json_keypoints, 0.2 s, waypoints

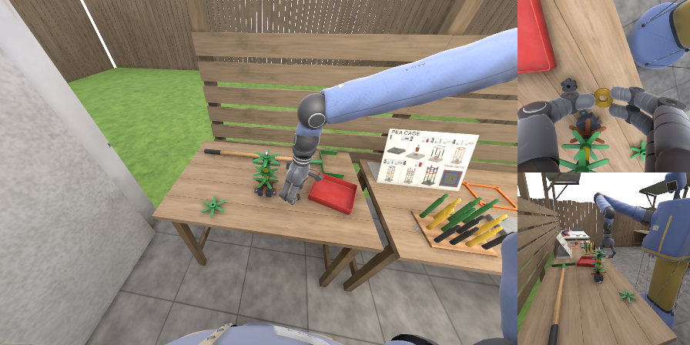R 593 -133 134, -3 2 -100, -80 60 4, 21, tips 0 -24 159, 15 19 160, -15 19 160. Base. Head 1 43. Camera 139 -3 689, 73 2 -68, 2 -100 0
{"arm": {"points": [597.2, -136.0, 253.7, 609.7, -145.4, 133.0, 576.9, -120.9, 134.6], "thumb": [0.0, -24.5, 158.8], "index": [15.2, 19.1, 160.2], "middle": [-15.2, 19.1, 160.1]}, "base": [0.0, 0.0, 0.000], "head": [0.022, 0.750]}

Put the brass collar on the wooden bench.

{"arm": {"points": [576.0, -156.0, 204.9, 582.3, -161.0, 84.5, 561.9, -144.9, 85.6], "thumb": [0.0, -17.4, 155.3], "index": [15.2, 13.5, 157.3], "middle": [-15.2, 13.2, 157.2]}, "base": [0.0, -0.2, 0.000], "head": [0.020, 0.751]}
